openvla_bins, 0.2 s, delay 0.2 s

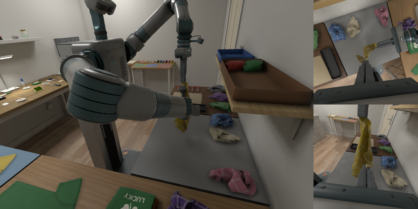R 163 39 813, 25 11 96, 96 8 -26, 2. L 145 -136 822, 4 93 37, -46 35 -82, 2. Camera 1377, -5 -89 -46

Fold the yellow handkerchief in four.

126 125 115 109 127 135 0 133 132 134 123 142 134 3
